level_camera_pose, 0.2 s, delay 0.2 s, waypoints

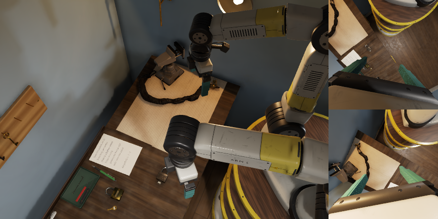R 93 922 671, 2 100 0, 28 -1 -96, 110. L 17 857 283, 0 100 0, 28 0 -96, 110. Camera 1313, -4 86 51, 100 4 0
R523730418502600500528499404110 L504714321500600500528500404110

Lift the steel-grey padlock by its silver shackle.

R519741411511599495493496400051 L499726324500600500489500401041
